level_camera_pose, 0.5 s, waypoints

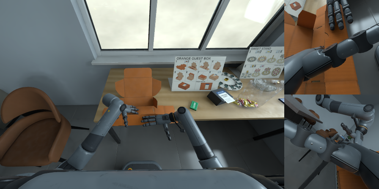R 88 676 268, -43 90 1, -90 -43 -4, 96, tips 124 2 32, 33 143 96, 6 153 101, -22 145 97. L -129 644 321, -25 96 -14, -83 -29 -47, 96, tips 124 -2 32, 33 -143 96, 6 -160 92, -22 -149 91. Base. Head -1 50. Camera 1440, 0 77 64, 100 0 0
R522669317457590501410457496096t500500500i500500500m500500500r500500500 L468661330475596486417471453096t500500500i500500500m500500500r500500500 B500500500 E500500

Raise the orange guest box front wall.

R536666310458591500409458497096t499499499i500501499r499504495 L467663330470594483418466454096t500501500i501497496m500512517r501504506
